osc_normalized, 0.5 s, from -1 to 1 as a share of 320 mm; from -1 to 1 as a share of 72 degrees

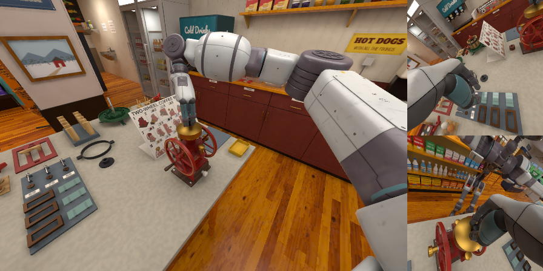R 670 -155 321, 0 -1 -100, -96 27 0, 15, tips 21 39 153, 34 73 154, 9 76 154. L 663 425 338, 1 0 -100, -85 53 0, 13, tips 22 -41 154, 34 -75 155, 9 -75 155. Base. Head -22 37. Camera 212 -32 599, 74 -30 -61, -38 -93 0

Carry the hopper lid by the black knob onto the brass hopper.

[-0.005, 0.003, -0.004, -0.003, 0.007, -0.736, 0.99, -0.006, -0.037, 0.016, 0.002, 0.018, 0.006, 0.002, 0.019, 0.011, 0.000, 0.000, 0.000, 0.000, 0.000, 0.000, 0.78, 0.000, 0.000, 0.000, 0.000, 0.000, 0.000, 0.000, 0.000, 0.000, 0.000, 0.000, 0.000, 0.000, 0.000]
